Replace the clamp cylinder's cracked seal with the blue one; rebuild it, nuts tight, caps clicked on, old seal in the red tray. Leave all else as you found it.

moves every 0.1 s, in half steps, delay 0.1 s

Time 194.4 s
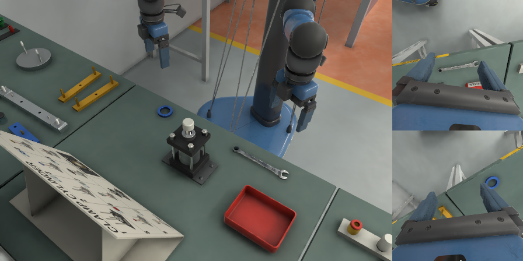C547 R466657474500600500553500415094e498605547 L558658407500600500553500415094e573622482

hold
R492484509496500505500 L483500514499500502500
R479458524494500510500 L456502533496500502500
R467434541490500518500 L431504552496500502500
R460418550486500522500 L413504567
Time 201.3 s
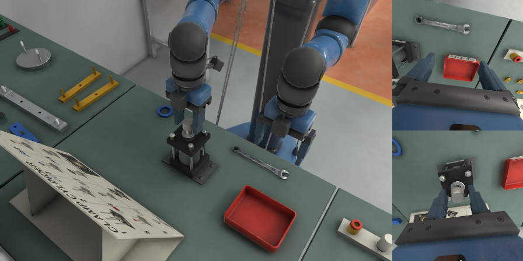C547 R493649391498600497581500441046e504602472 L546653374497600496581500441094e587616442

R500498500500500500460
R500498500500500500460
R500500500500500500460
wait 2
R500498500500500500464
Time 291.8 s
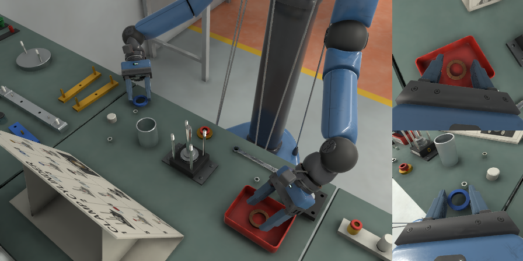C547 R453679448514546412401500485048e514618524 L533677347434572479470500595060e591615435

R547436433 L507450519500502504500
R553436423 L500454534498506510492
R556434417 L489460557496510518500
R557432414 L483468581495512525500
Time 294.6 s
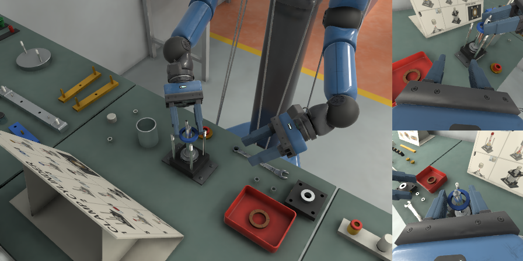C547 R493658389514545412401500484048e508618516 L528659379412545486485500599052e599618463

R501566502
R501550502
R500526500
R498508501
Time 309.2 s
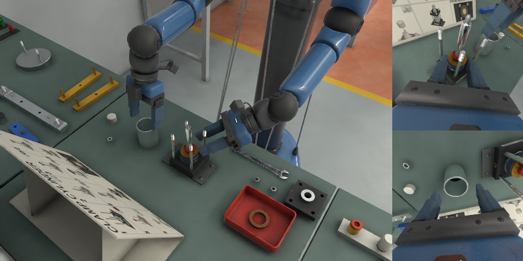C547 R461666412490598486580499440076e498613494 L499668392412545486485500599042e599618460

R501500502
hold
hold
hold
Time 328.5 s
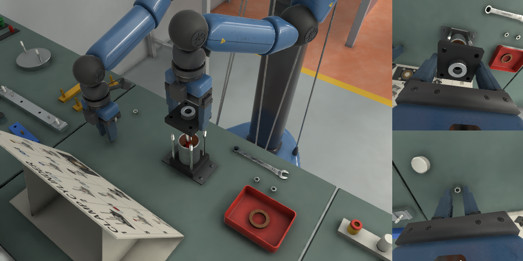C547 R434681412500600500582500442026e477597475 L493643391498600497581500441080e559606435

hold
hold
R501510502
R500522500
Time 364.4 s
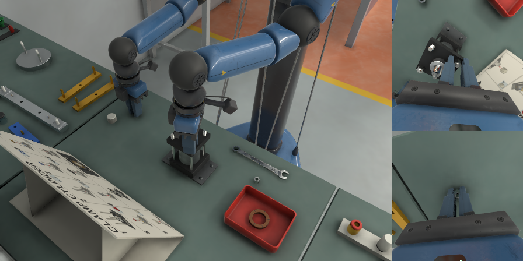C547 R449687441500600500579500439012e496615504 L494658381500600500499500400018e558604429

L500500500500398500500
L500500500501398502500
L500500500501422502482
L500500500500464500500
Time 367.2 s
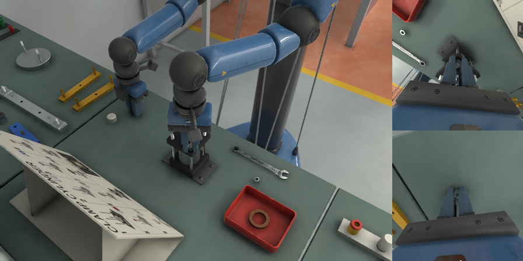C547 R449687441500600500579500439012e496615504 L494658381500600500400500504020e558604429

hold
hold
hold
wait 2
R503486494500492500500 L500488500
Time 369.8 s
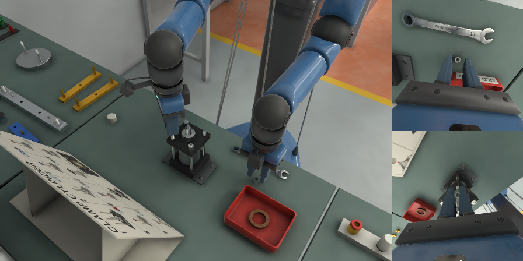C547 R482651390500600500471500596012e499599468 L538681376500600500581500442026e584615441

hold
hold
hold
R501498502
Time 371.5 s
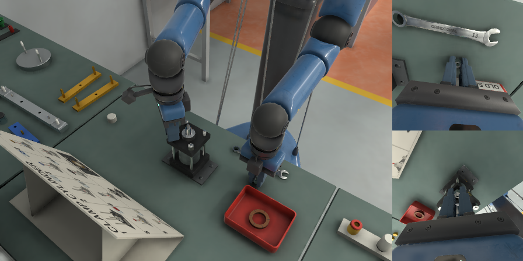C547 R483656390500600500471500596012e499599468 L538687376500600500581500442012e584615440

hold
hold
hold
R500502500500542500500
R500502500500586500500
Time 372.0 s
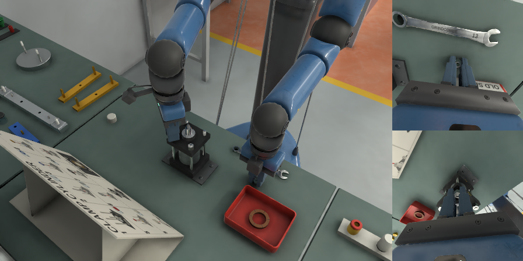C547 R483656390500600500484500599012e499599468 L538687376500600500581500442012e584615440

R500502500500602500500
R500502500500604500500
R500502500500602500500
R500502500500602500500
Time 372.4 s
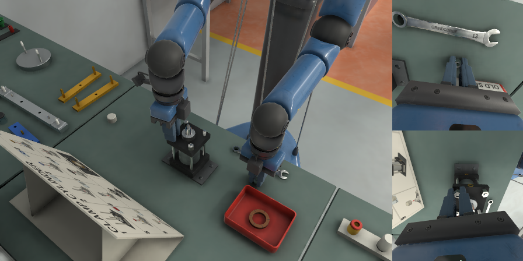C547 R483656390500600500558500581012e499599468 L538687376500600500581500442012e584615440

R500502500500602500500
R500502500500596500510
R500502500500560500506
R501502502500520500500
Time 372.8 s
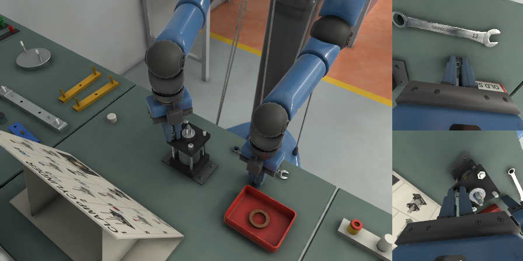C547 R483656390500600500595500530012e499599468 L538687376500600500581500442012e584615440

hold
hold
hold
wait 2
R499502485
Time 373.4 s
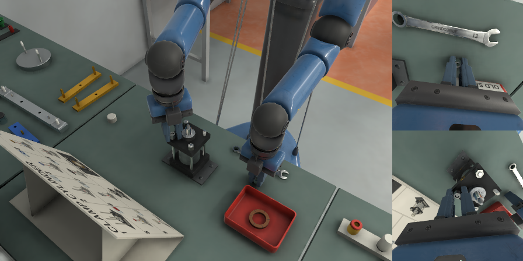C547 R483657390500600500596500529018e499599468 L538687376500600500581500442012e584615440

R499506471
R499504476
R494500485
R483498489
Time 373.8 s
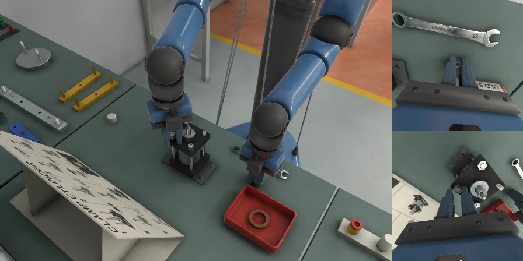C547 R483658386500600501596499529019e498595463 L538687376500600500581500442012e584615440

R473498491
R472498499
R482500509
R483500536
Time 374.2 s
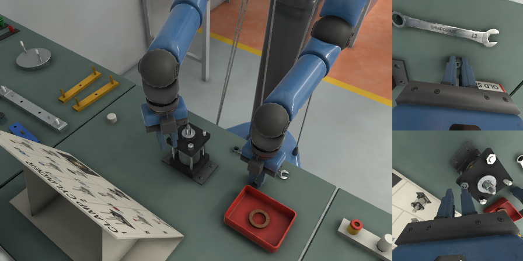C547 R479658384500600500596500529018e497594462 L538687376500600500581500442012e584615440

R481500559
R493500556
R506500529
R521498514
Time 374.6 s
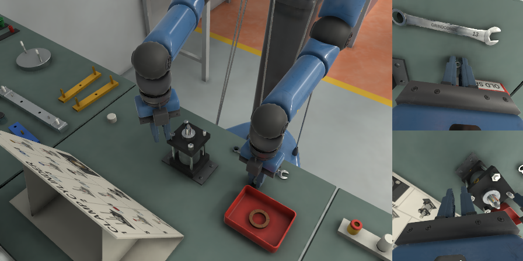C547 R476658392500600500596500529018e497600470 L537687376500600500581500441012e584615440

R526498507
R523500501
R517500494
R518498482
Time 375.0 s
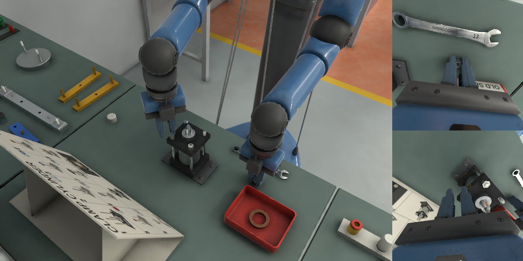C547 R480658394500600501596500529018e498601471 L537687377500600500581500441012e584615440

R519498472
R511498478
R503500492
hold
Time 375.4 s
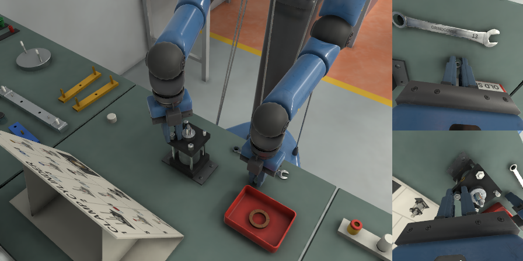C547 R483658390500600501596500529018e499599468 L538687376500600500581500442012e584615440

hold
hold
hold
R501500484
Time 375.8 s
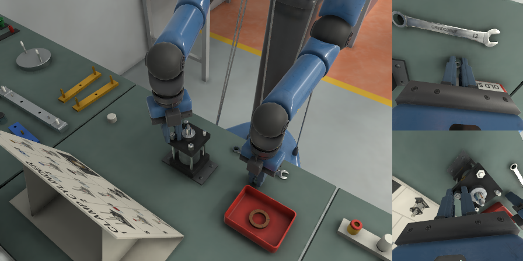C547 R483658390500600500596500529018e499599468 L537687376500600500581500442012e584615440

R501500470
R499498476
R494498485
R483498489
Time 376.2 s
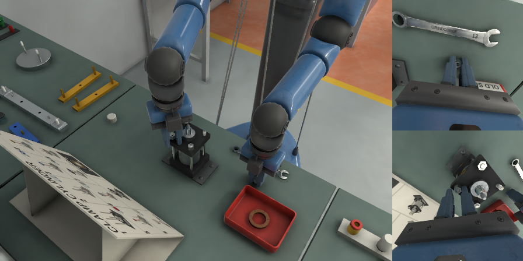C547 R483658386500600501596499529019e498595463 L538687376500600500581500442012e584615440

R472498490
R471498497
R480500510
R483500536
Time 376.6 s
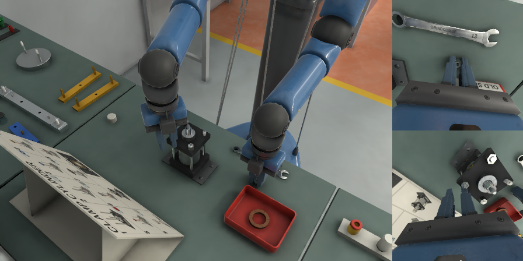C547 R479658384500600500596500529019e497594462 L538687376500600500581500442012e584615440

R481500559
R495500552
R506500529
R521500514
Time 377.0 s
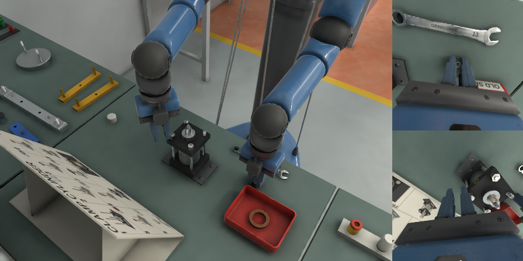C547 R475658392500600500596500529018e497600470 L537687376500600500581500441012e584615440

R529500508
R522500502
R515500494
R515498481
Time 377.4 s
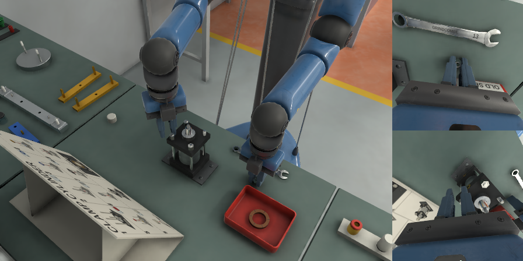C547 R480658394500600501596500529018e499601471 L538687376500600500581500441012e584615440

R518498473
R512498480
R503500494
hold
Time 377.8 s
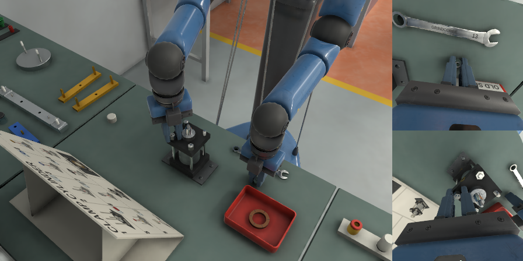C547 R483658390500600501596500529018e499599468 L538687376500600500581500442012e584615440

hold
hold
hold
R499500498500456500500
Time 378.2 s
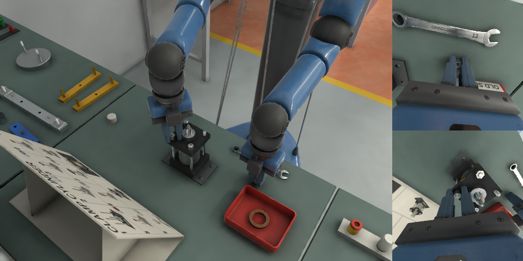C547 R483658390500600500596500529018e499599468 L538687376500600500581500442012e584615440

R501498497500410500500
R500498500500396500500
R501498502500394500500
R501500502500394500500
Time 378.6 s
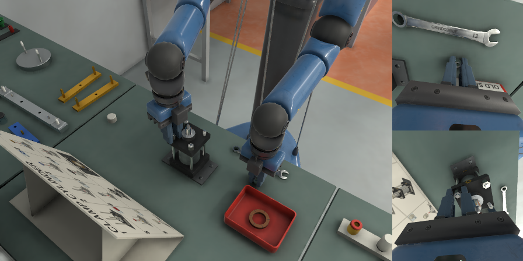C547 R483658390500600500559500581018e499599468 L538687376500600500581500442012e584615440

R500500500500400500482
R500500500500438500500
hold
R500500500500498500500
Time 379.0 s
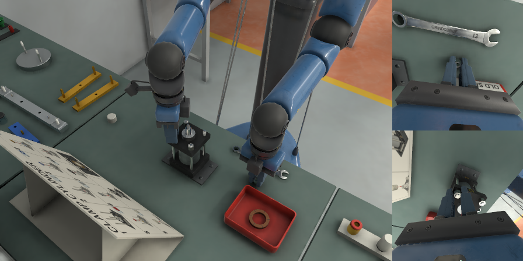C547 R483658390500600500505500600013e499599468 L538687376500600500581500442012e584615440

hold
hold
R500500500500508500500
R500500500500548500500
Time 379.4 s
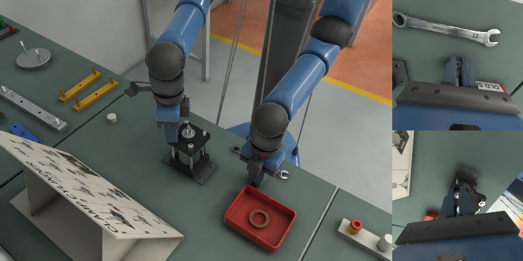C547 R483658390500600500507500600012e499599468 L538687376500600500581500442012e584615440

R500500500500590500500
R500500500500608500500
R500500500500610500500
R500500500500612500500
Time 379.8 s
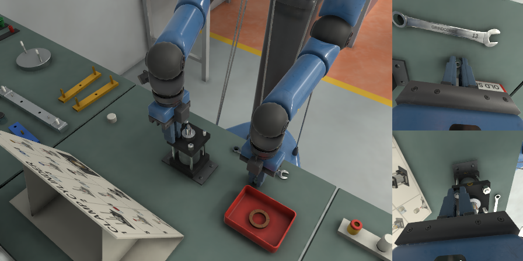C547 R483658390500600500574500567012e499599468 L538687376500600500581500442012e584615440

R500500500500612500500
R500500500500612500500
R501500502500610500500
R501500502500610500500
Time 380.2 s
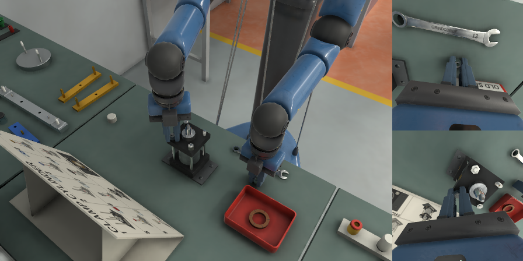C547 R483658390500600500599500487012e499599468 L538687376500600500581500442012e584615440

R501500502500612500500
R501500502500612500500
R500500500500612500500
R500500500500610500500
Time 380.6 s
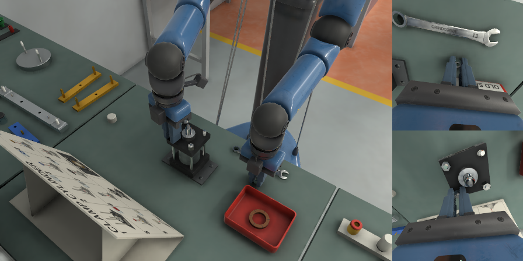C547 R483658390500600500554500416012e499599468 L537687376500600500581500442012e584615440

R500500500500610500500
R500500500500612500500
R500500500498612501500
R500500500498612501500
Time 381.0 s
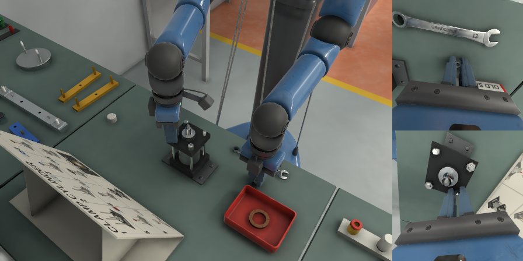C547 R483658390500600500472500404012e499599468 L538687376500600500581500442012e584615440

R502500499500612500500
R502500499500610500500
R500500500498602501500
R500500500498564501500
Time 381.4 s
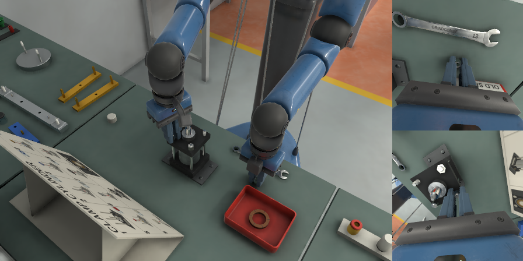C547 R483658390500600500410500455012e499599468 L537687376500600500581500442012e584615440

R500500500500524500500
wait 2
R500500500500502500510
R500500500500502500506
hold
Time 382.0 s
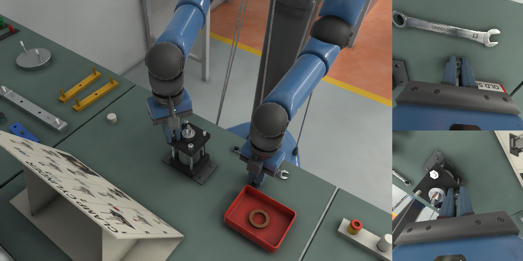C547 R483658390500600500406500465012e499599468 L538687376500600500581500442012e584615440

hold
hold
hold
R500488500 L496482502
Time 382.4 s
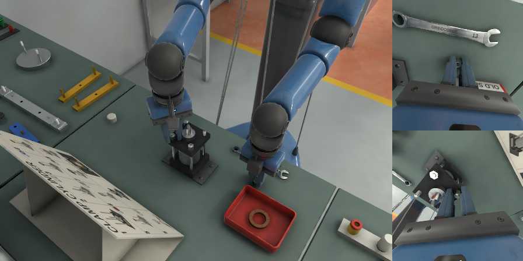C547 R483658390500600500406500465018e499599468 L538687376500600500581500442012e584615440

R501476502500498500500 L489464506
R496470505498494501500 L477446512500502500500
R487472514500486500528 L464432518500504500500
R466476526500468500500 L449420524500506500500
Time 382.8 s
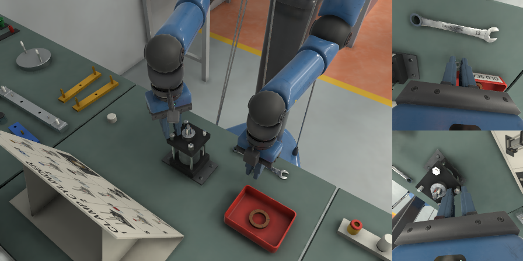C547 R481652391500600500408500460018e499600469 L533675379500600500580500440012e583615441

R449482540500450500500 L440416529500506500500
R432492555500432500500 L435418531502506499500
R419498566499418503500 L432422533502508499500
R415506571499412503500 L428438535500508500500
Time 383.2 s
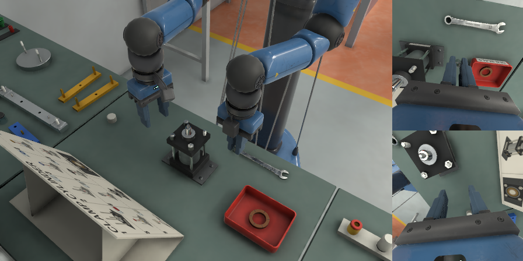C547 R467650403499600499439498421046e494605478 L519657385500600500577499436012e576613439

R419516569501412502500 L426456536501506502500
R426532565501412502500 L433476532503504501500
R430546561502412504500 L446490526500504500500
R433562557500410504500 L471498513
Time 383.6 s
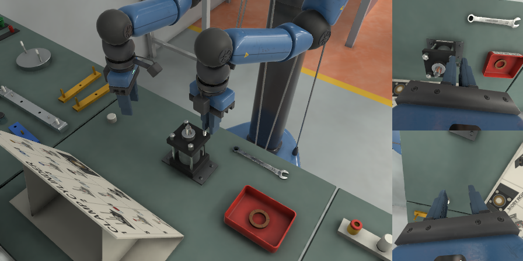C547 R449657417499600498502498400046e490608487 L504651393501600500574499433012e567610438

R439570556500410504500 L493498504
R443572554502414504500
R446568553502420504500
R452556543499432503500 L500500500
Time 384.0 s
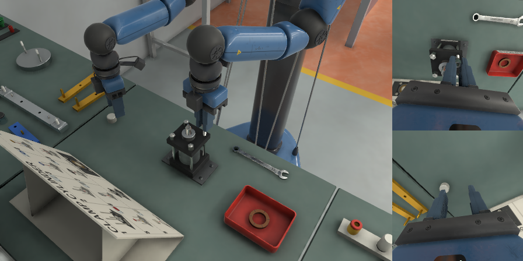C547 R436672430499600498563499422046e487610493 L503651393500600500574500433012e567610438

R463544533499446503500
R480524517499470503500
R494506505501490502500
hold
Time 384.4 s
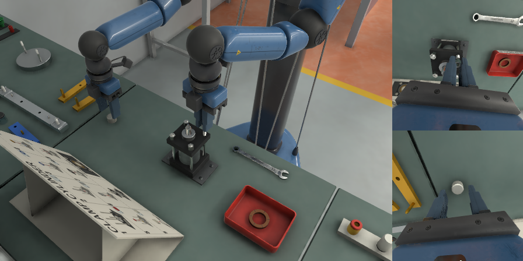C547 R431679434498600497581500441046e485610495 L503651393500600500574500433012e567610438

hold
hold
hold
R500508500 L500510500
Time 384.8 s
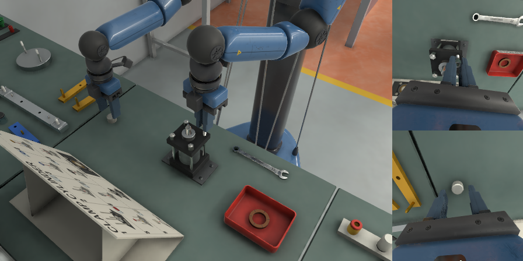C547 R431679434498600497581500441046e485610495 L503651393500600500574500433012e567610438

R500518500 L500518500
R500524500 L500520500
R500526500 L500518500
R500524500 L503516501
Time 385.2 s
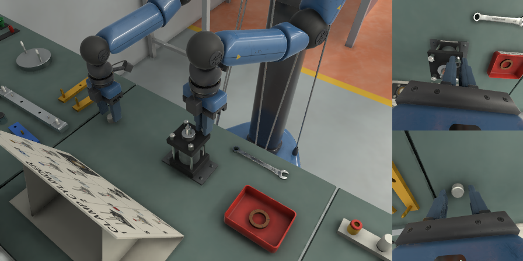C547 R431684434498600497581500441046e485610494 L503655393500600500574500433012e567611438

R501520502 L501512502
L500506500
R502502499 L500502500
R502500499500500500460
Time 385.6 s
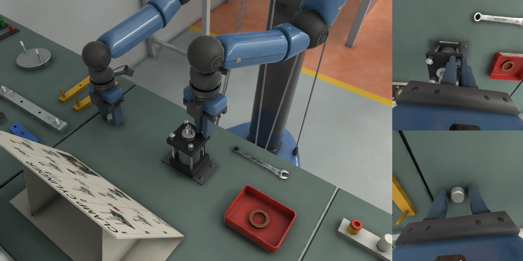C547 R431686434498600497581500441046e484609494 L503657393500600500574500433012e568611438

R500500500500500500460
R500500500500500500460
R500500500500500500461
hold
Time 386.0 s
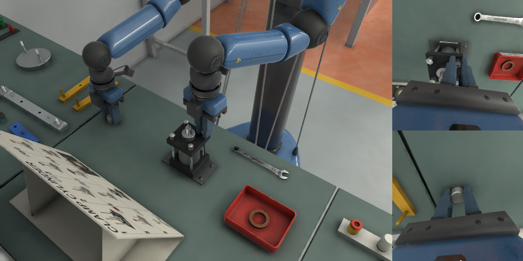C547 R431686434498600497581500441027e484609494 L503657393500600500574500433012e568611438

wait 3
L500502500500542500500
L500502500500586500500
L500502500500600500500
L500502500500600500500
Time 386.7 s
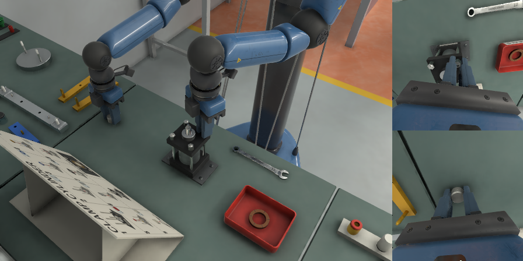C547 R431686434498600497581500441027e484609494 L503657393500600500541500409012e568611438

L500502500500600500500
L500502500499600498500
L500502500499600498500
L500502500500600500500
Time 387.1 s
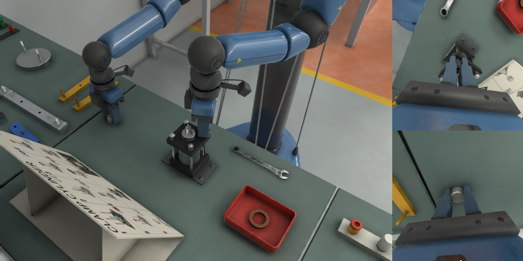C547 R431686434498600497581500441027e484609494 L503657393500600500466500406012e568611438

L500502500500600500500
L500502500500594500510
L500502500500558500506
L500502500500520500500
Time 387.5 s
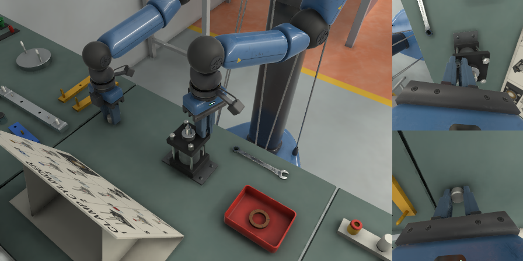C547 R431686434498600497581500441027e484609494 L503657393500600500414500450012e568611438

hold
hold
hold
hold
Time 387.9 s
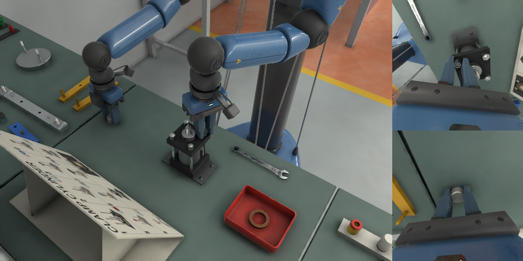C547 R431686434498600497581500441027e484609494 L503657393500600500412500453018e568611438

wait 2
L498502514
L497506529
L497504524
L504502516
